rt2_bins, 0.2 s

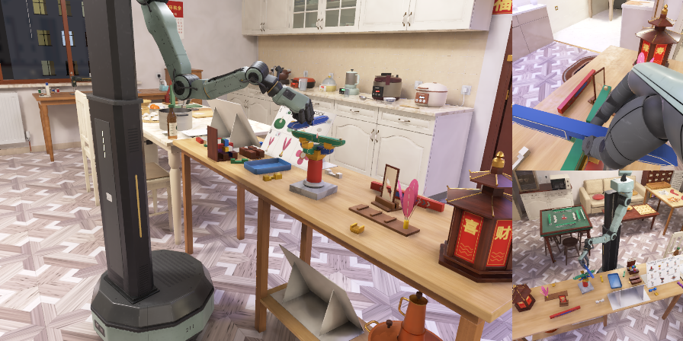R 346 -609 292, 59 3 -81, 4 -100 -1, 4, tips 20 39 148, 21 71 150, 9 52 78, -13 49 69. Base. Camera -844 -1476 556, 69 65 -31, 69 -72 2

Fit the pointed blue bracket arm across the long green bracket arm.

0 121 109 125 129 129 120 255 128 128 128 128 128 128 128 128 128 128 128 128 128 128 128
